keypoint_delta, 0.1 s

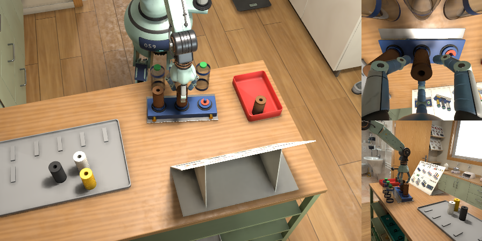R 20 1154 920, -1 100 0, 89 0 -45, 54, tips 0 -34 146, 31 18 146, -30 17 146. Base. Camera 1276, 1 83 56, 100 -1 0

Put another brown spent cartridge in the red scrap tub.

R500500500510499495490499505t500511500i491495500m510495500
